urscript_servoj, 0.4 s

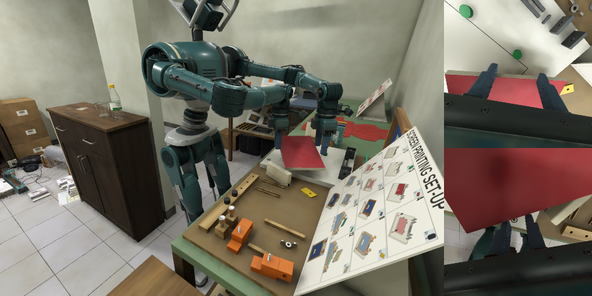R joints 80 11 -93 96 -102 86 57, 397 32 112, 2 1 -100, 48 -88 0, 24. L joints 81 19 -88 71 -100 86 81, 549 86 119, 3 1 -100, 47 -88 0, 64. Torso joints 473. Base. Camera 649 -723 450, -52 74 -42, 82 57 -1
servoj([1.3937, 0.1856, -1.6216, 1.6807, -1.7735, 1.4977, 1.0029]) # right
rq_move(199) # right
servoj([1.4080, 0.3270, -1.5355, 1.2448, -1.7403, 1.4991, 1.4069]) # left
rq_move(106) # left
set_torso([0.473])
set_base([0.000, 0.000, 0.0000])

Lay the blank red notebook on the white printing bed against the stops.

servoj([1.3789, -0.0154, -1.6067, 1.4814, -1.7917, 1.5097, 1.1992]) # right
servoj([1.3983, 0.4052, -1.5338, 1.2728, -1.7112, 1.4922, 1.1782]) # left
set_base([0.000, 0.000, 0.0001])
